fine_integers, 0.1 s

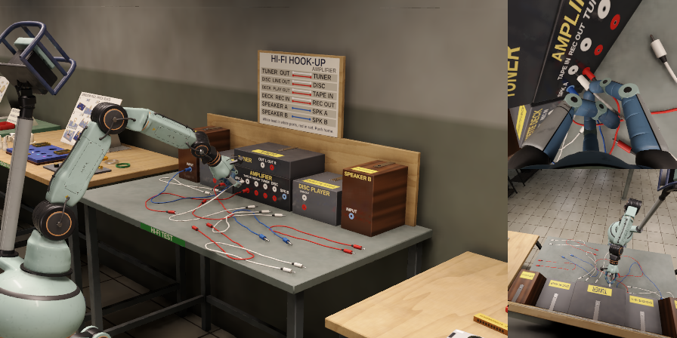R 681 -103 76, 71 0 -71, -71 -1 -71, 14, tips 0 28 99, 8 -1 140, -9 -1 141. Base. Camera -935 -1950 745, 66 71 -24, 73 -68 0
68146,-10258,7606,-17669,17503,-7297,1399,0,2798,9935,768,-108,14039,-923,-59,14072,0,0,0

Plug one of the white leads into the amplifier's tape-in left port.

68177,-10290,7617,-17640,17484,-7325,0,0,2789,9941,-671,-265,13205,444,-101,13318,9,1,1
